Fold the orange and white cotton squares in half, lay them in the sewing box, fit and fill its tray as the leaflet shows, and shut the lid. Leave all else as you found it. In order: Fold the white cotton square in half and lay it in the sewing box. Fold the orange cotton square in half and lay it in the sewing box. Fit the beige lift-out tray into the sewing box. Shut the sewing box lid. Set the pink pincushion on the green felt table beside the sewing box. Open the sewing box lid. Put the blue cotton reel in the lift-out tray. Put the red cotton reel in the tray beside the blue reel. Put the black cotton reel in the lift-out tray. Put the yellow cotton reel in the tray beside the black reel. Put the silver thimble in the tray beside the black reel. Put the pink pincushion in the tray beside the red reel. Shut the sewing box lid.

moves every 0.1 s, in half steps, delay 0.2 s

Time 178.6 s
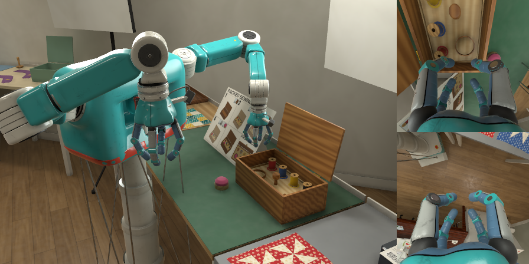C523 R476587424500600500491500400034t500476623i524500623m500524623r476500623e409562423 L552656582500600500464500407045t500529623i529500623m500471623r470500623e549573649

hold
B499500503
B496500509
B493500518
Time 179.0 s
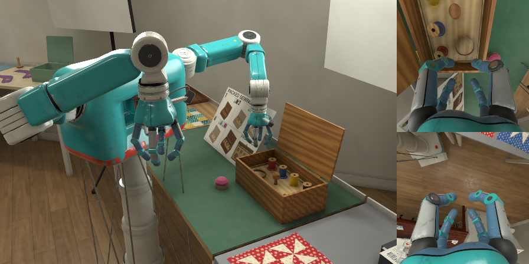C523 R476587424500600500491500400034t500476623i524500623m500524623r476500623e409562423 L552656582500600500464500407045t500529623i529500623m500471623r470500623e549573648

L495496504 B489500527
R497496505 B486501535
L497498505 B483502542
R502498501 B480503551
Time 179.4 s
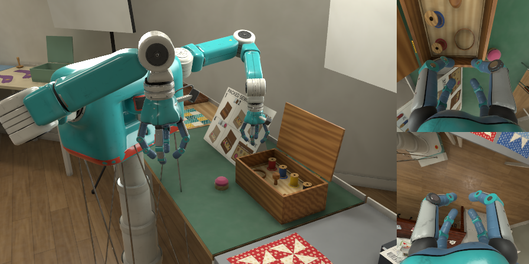C523 R479587427500600500495500400034t500476623i524500623m500524623r476500623e412562423 L549656588500600500468500405045t500529623i529500623m500471623r470500623e542573655

B477503561
B474504572
R499496502 B472505582
L497496501 B470505594
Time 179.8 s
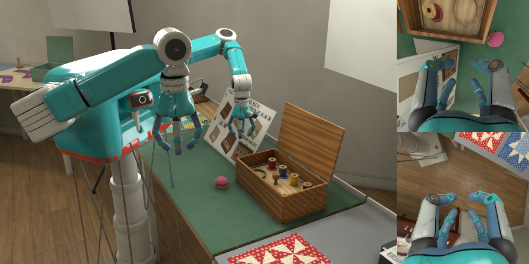C523 R487587437500600500507500400034t500476623i524500623m500524623r476500623e421562426 L537656605500600500479500402045t500529623i529500623m500471623r470500623e523573670

L498496503 B469506602
B467507607
R500498500 B466509609
R500498500500498500500 L498498499 B466511610
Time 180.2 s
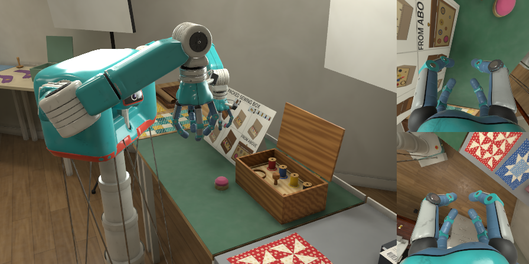C523 R497587454500600500525500403034t500476623i524500623m500524623r476500623e434562431 L514656629500600500497500400045t500529623i529500623m500471623r470500623e489573691

B465512611
B465514611
B465515610
B466517608
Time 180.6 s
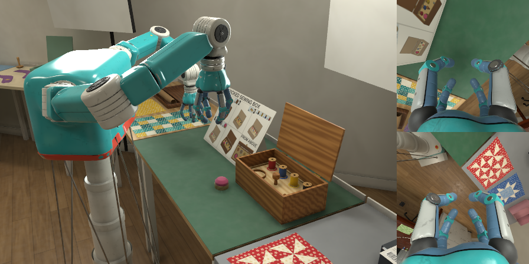C523 R507587479500600500548500412034t500476623i524500623m500524623r476500623e452562441 L483656653500600500521500402045t500529623i529500623m500471623r470500623e443573706

L500498500 B467519604
B467521601
B469522597
B471525591
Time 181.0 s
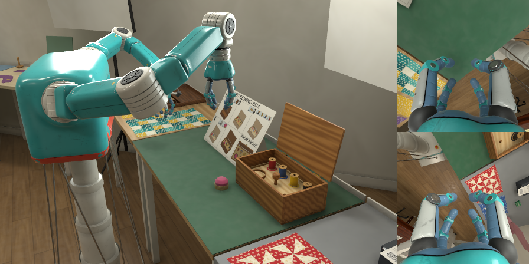C523 R512587501500600500565500424034t500476623i524500623m500524623r476500623e467562455 L452656666500600500540500409045t500529623i529500623m500471623r470500623e398573711

B473526585
B476528579
B478529573
R498498499 B481531565
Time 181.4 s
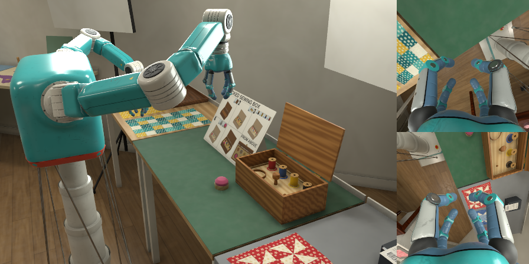C523 R512587524500600500579500439034t500476623i524500623m500524623r476500623e477562468 L419656674500600500559500419045t500529623i529500623m500471623r470500623e361573707

L501498498 B485532556
R499498497500502500500 L503498499 B489533548
R501500498 B493534540
hold
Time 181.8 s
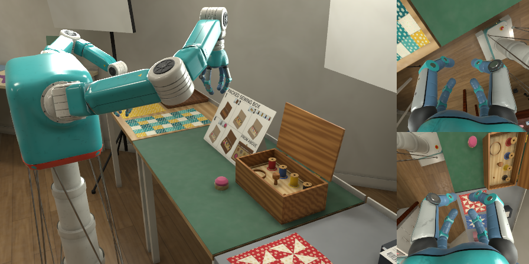C523 R509587536500600500585500448034t500476623i524500623m500524623r476500623e481562476 L401656674500600500567500426045t500529623i529500623m500471623r470500623e341573701

R500498500 L500498500
L503498499
R499496494
hold
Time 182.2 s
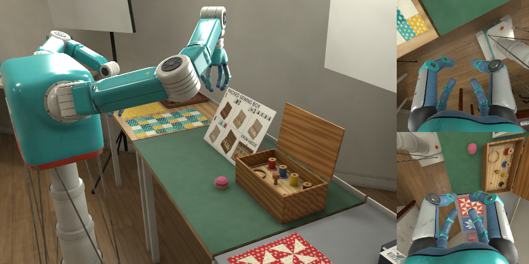C523 R510587544500600500588500453034t500476623i524500623m500524623r476500623e485562482 L394656676500600500572500430045t500529623i529500623m500471623r470500623e331573698

hold
hold
hold
hold
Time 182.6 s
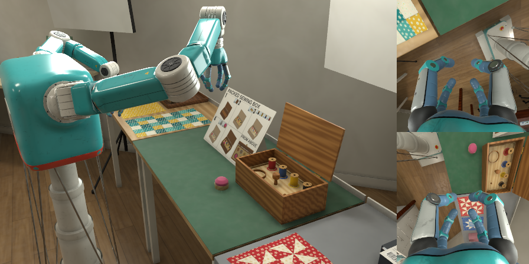C523 R509587543500600500588500453034t500476623i524500623m500524623r476500623e484562482 L393656675500600500572500430045t500529623i529500623m500471623r470500623e330573698

L497496498
B501500502
B503500507
B508500512
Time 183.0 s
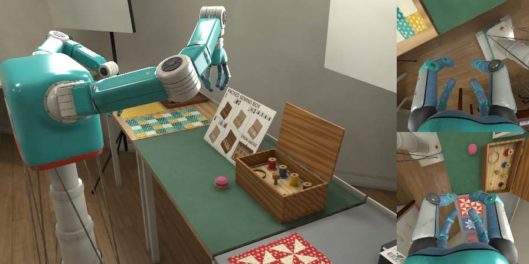C523 R509587544500600500589500453034t500476623i524500623m500524623r476500623e485562482 L392656675500600500572500431045t500529623i529500623m500471623r470500623e330573697

B512501518
B515502527
R501500503 L499500502 B518502536
B519503540
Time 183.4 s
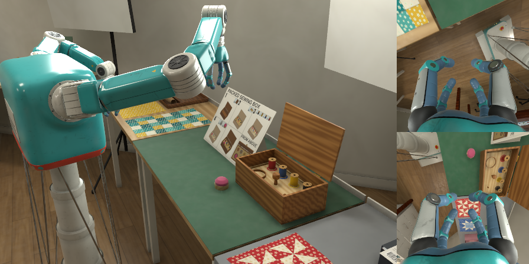C523 R512587551500600500591500458034t500476623i524500623m500524623r476500623e490562489 L388656677500600500575500434045t500529623i529500623m500471623r470500623e325573696

R499498502 B521505546
B524506549
B526508551
R501498503 B527509552
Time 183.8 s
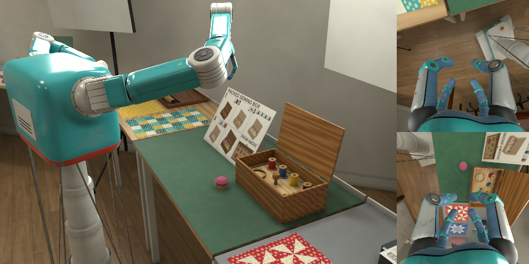C523 R518587577500600500596500472034t500476623i524500623m500524623r476500623e506562512 L377656682500600500585500447045t500529623i529500623m500471623r470500623e311573691

B530511554
R498496499 B532513556
L499498502 B533515559
B534517561
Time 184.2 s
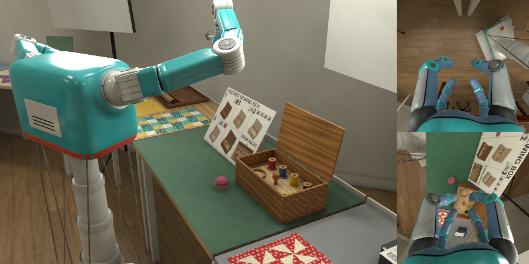C523 R520587615500600500600500494034t500476623i524500623m500524623r476500623e523562549 L360656687500600500594500466045t500529623i529500623m500471623r470500623e294573682

B535519561
B535521559
B535523559
B533525557
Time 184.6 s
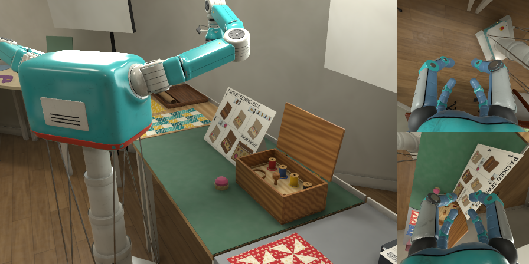C523 R514587658500600500598500518034t500476623i524500623m500524623r476500623e533562594 L341656689500600500599500490045t500529623i529500623m500471623r470500623e278573668

B532527554
B530529549
B527531544
B525533539
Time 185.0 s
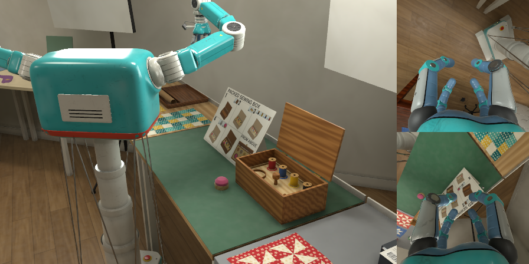C523 R499587697500600500592500540034t500476623i524500623m500524623r476500623e532562639 L323656687500600500599500513045t500529623i529500623m500471623r470500623e267573652

B522535532
B519536526
B516538520
B512539511
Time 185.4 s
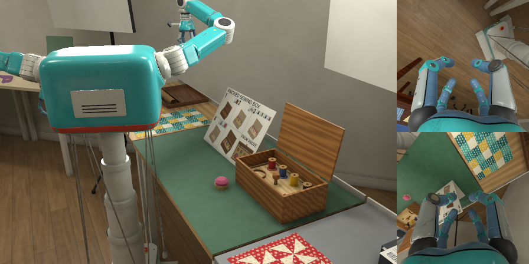C523 R481587726500600500583500556034t500476623i524500623m500524623r476500623e524562675 L310656684500600500595500531045t500529623i529500623m500471623r470500623e261573639

L500498500 B509540503
R503496495 B505541495
B501542488
hold
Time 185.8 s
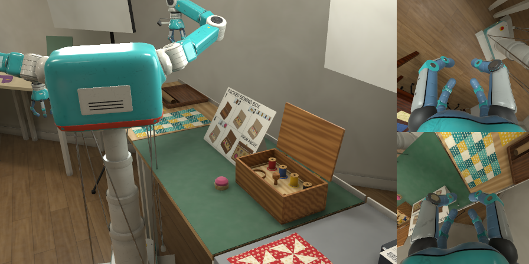C523 R469587741500600500576500564034t500476623i524500623m500524623r476500623e517562694 L303656682500600500591500541045t500529623i529500623m500471623r470500623e259573631

hold
hold
hold
hold
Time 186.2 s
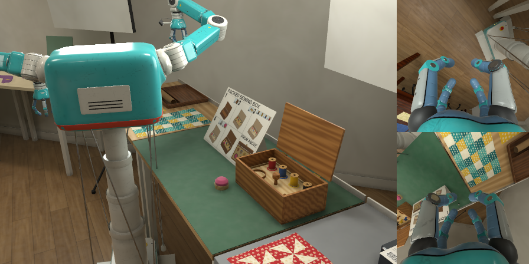C523 R472587740500600500578500562034t500476623i524500623m500524623r476500623e518562692 L305656685500600500592500538045t500529623i529500623m500471623r470500623e259573636

hold
R504500498 B500500500
R518518495500506500500e517494485
R537540498499512502500e536492466
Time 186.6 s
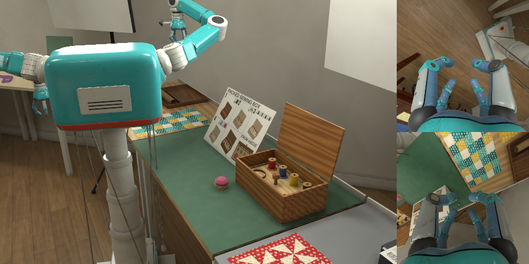C523 R472587740500600500578500562034t500476623i524500623m500524623r476500623e518562692 L304656685500600500592500538045t500529623i529500623m500471623r470500623e259573636

R550558492498518503500e541498462 L498496492
R561570487498522503500
R571580489498524503500 L499498497
R574584493498524503500 L501500506
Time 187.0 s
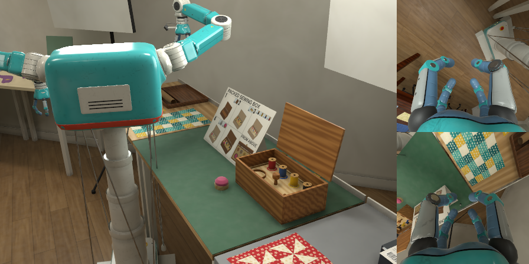C523 R477593741499600499582501557034t500476623i524500623m500524623r476500623e525561687 L305656686500600500592500538045t500529623i529500623m500471623r470500623e259573636

R573582490498524503500
R571578486498524503500
R573580483498524503500
R574580486500524504500 L501496498
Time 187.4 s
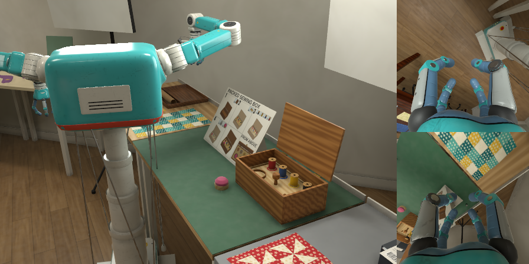C523 R494614738496600497592505540034t500476623i524500623m500524623r476500623e534567677 L304656685500600500592500538045t500529623i529500623m500471623r470500623e259573636

R572582492500524504500
R569582492498524503500 L502498501
R568582487498524503500
R570582484500526504500
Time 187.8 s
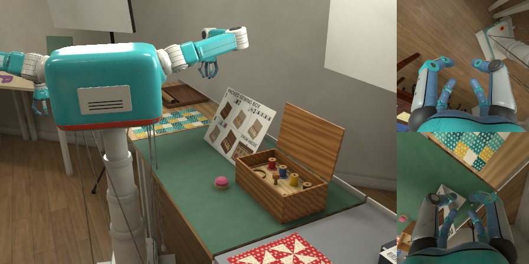C523 R510632735492600497597508522034t500476623i524500623m500524623r476500623e540571669 L304656685500600500592500538045t500529623i529500623m500471623r470500623e259573636

R571580479501526503500
R570580474501524503500
R569580471500524504500
R569578471500524504500
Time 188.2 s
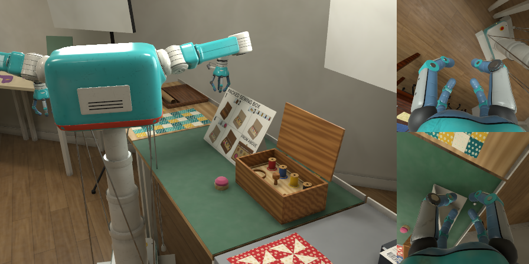C523 R525650732489599498599511503034t500476623i524500623m500524623r476500623e543576665 L305656685500600500592500538045t500529623i529500623m500471623r470500623e259573636

R568578468501524503500
R567578467501524503500
R566578469501524506500
R562576471501522506500
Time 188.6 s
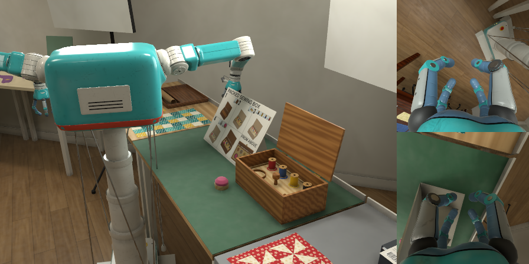C523 R538666726486599499598514487034t500476623i524500623m500524623r476500623e545581661 L305656685500600500592500538045t500529623i529500623m500471623r470500623e259573636

R550562475501518503500
R535546482500514500500
R518524490
hold
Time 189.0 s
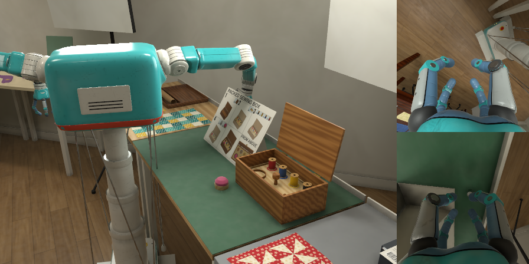C523 R552683720483598502594517470034t500476623i524500623m500524623r476500623e545591661 L305656685500600500592500538045t500529623i529500623m500471623r470500623e259573636

hold
hold
Re498494506
Re496486509
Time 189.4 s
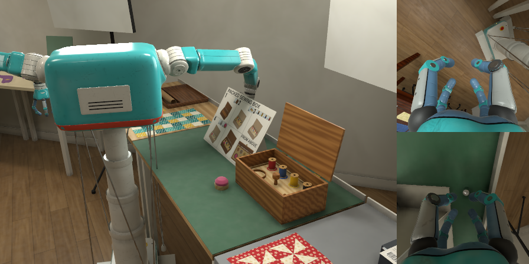C523 R555688718483599503592517466034t500476623i524500623m500524623r476500623e545593661 L305656685500600500592500538045t500529623i529500623m500471623r470500623e259573636

Re495482516
Re492480519
Re492482519
Re494488517
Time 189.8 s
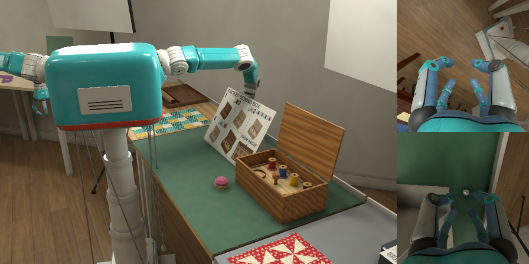C523 R555688718483599503593517466034t500476623i524500623m500524623r476500623e544591663 L305656685500600500592500538045t500529623i529500623m500471623r470500623e259573636

R498498499502500501500e495490516
Re492486519
Re491484518
Re490488522
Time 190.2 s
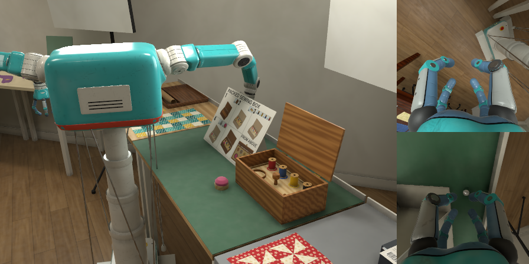C523 R555688718483598503592517466034t500476623i524500623m500524623r476500623e543587666 L305656685500600500592500538045t500529623i529500623m500471623r470500623e259573636

hold
Re491490518
hold
R500496500500500500500
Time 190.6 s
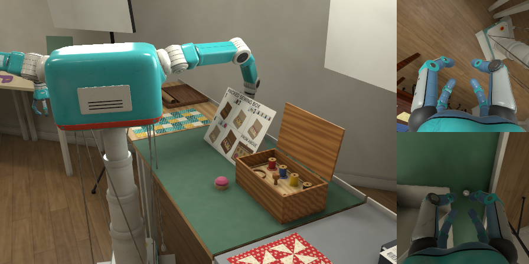C523 R555688718483598503592517466034t500476623i524500623m500524623r476500623e541584670 L305656685500600500592500538045t500529623i529500623m500471623r470500623e259573636

hold
hold
R502514504
R503530509
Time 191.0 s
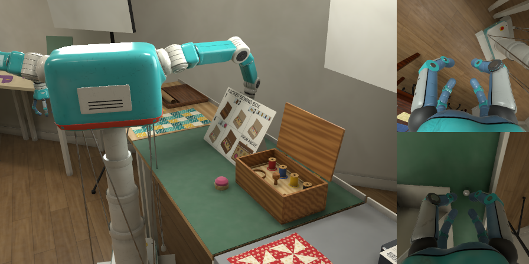C523 R555688718483598503592517466034t500476623i524500623m500524623r476500623e540583672 L305656685500600500592500538045t500529623i529500623m500471623r470500623e259573636

R501540510
R497540508
R496538502
R496530500
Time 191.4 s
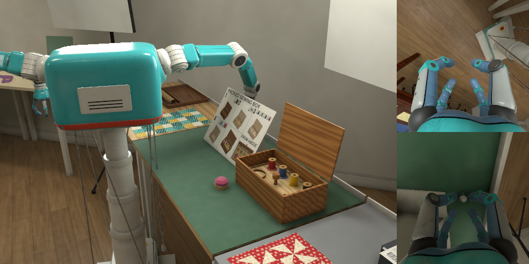C523 R555695720483598503592517466034t500476623i524500623m500524623r476500623e538590674 L305656685500600500592500538045t500529623i529500623m500471623r470500623e259573636

R496518500
hold
hold
R501496498
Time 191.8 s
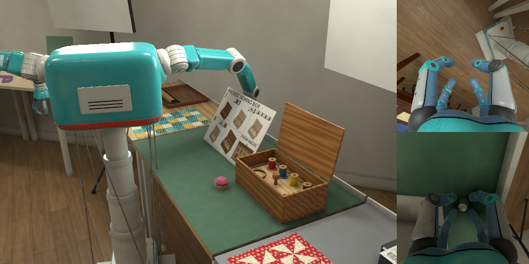C523 R554701720483598503592517466034t500476623i524500623m500524623r476500623e536596676 L305656685500600500592500538045t500529623i529500623m500471623r470500623e259573636

hold
hold
hold
R500498500
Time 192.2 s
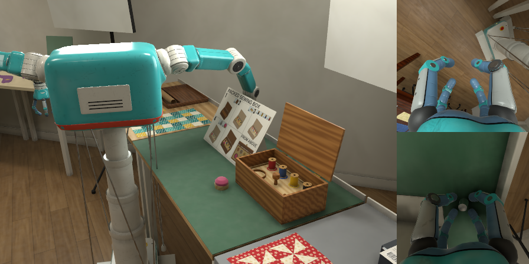C523 R554701720483598503592517466034t500476623i524500623m500524623r476500623e536596676 L305656685500600500592500538045t500529623i529500623m500471623r470500623e259573636

hold
R500498500
hold
hold
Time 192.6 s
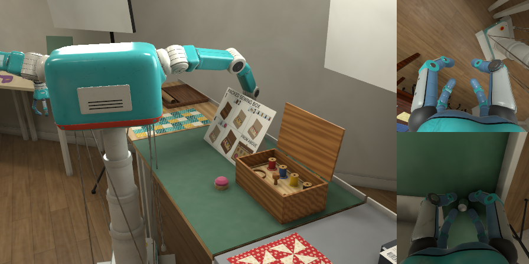C523 R555701721483598503592517466034t500476623i524500623m500524623r476500623e536597676 L305656685500600500592500538045t500529623i529500623m500471623r470500623e259573636

Rt500505500i496500500m500495500r504500500
hold
Rt500505500i496500500r504500500
Rt500505500i496500500m500495500r505500500
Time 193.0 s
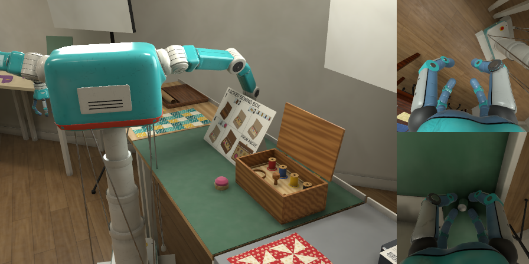C523 R555701721483598503592517466031t500478623i522500623m500522623r478500623e536597676 L305656685500600500592500538045t500529623i529500623m500471623r470500623e259573636

Rt500505500i496500500m500495500r505500500
Rt500505500i496500500m500495500r505500500
Rt500505500i495500500m500495500r505500500
Rt500505500i495500500m500495500r505500500
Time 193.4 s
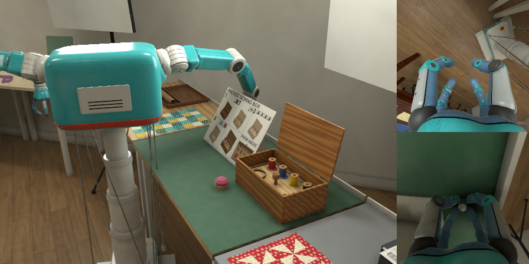C523 R555701721483598503592517466019t500484623i518500623m500517623r483500623e536597676 L305656685500600500592500538045t500529623i529500623m500471623r470500623e259573636

Rt500500499i495500500m500500499r500500499
Ri495500500m500500499r500500499
Rt500505498i497500499m500494498r505500498
Rt500510496i492500495m500488495r512500495
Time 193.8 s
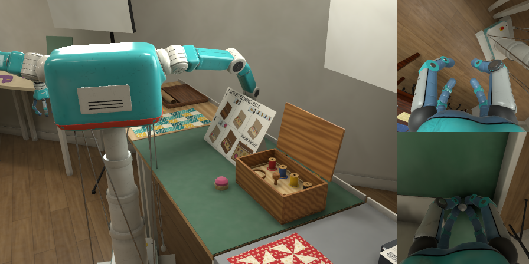C523 R555701721483598503592517466016t500486624i514500624m500516624r484500624e536597676 L305656685500600500592500538045t500529623i529500623m500471623r470500623e259573636

Rt500511495i489500493m500485493r515500493
Rt500510496
Rt500509496i489500494m500485493
hold
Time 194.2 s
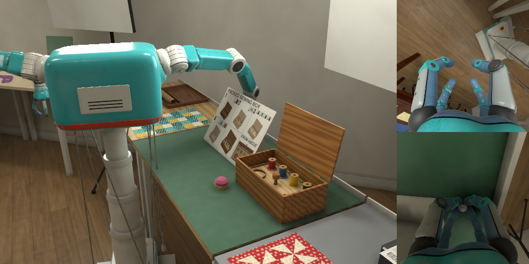C523 R555701721483598503592517466013t500488623i512500622m500514623r486500623e536597676 L305656685500600500592500538045t500529623i529500623m500471623r470500623e259573636

Rt500510495r514500493
Rm500485492
Ri488500494
R500490500m500484492r515500493
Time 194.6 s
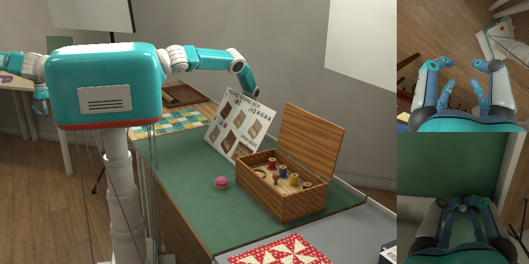C523 R555701721483598503592517466013t500488623i512500622m500514624r486500623e536597676 L305656685500600500592500538045t500529623i529500623m500471623r470500623e259573636

R497474501500498500500t500511494m501484491
R487458506500496500500m501483491r515500492e505456503
R470446514500492500500i487500493m501483491e501442510
R454436520499490497500t500512494m501483491r516500492e500432507
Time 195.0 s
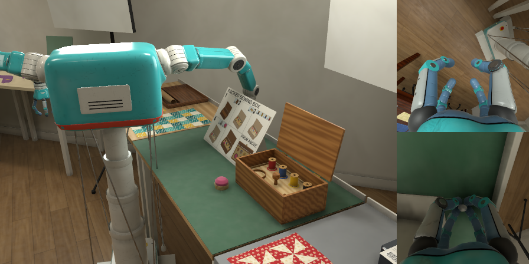C523 R554698721483598503593517467012t500488623i512500623m500514623r486500623e537594675 L305656685500600500592500538045t500529623i529500623m500471623r470500623e259573636

R440428523499486497500m501482491e501432498
R426430521499484497500t500512493m501482490r516500491e499438497
R415436517499486497500i486501493m501481490e499446494 L499498497
R407448507498486499500m501481489r517501490e500460493
